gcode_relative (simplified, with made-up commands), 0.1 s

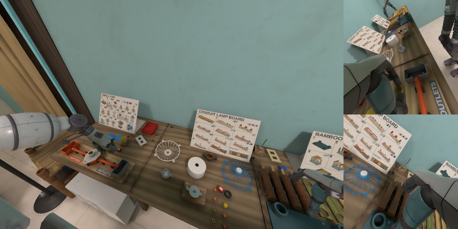R 494 -430 991, -7 0 -100, 100 0 -7, 119, tips 21 -14 152, 30 130 154, 6 130 154. L 409 561 922, 2 1 -100, -29 96 0, 9, tips 24 -36 133, 27 -76 135, 9 -55 83. Base. Camera 124 30 1553, 76 27 -60, 34 -94 0

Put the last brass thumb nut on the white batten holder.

T2 G91 G1 X-12.3 Y19.6 Z0.2 A-0.2 B0.1 C1.7 S5.6
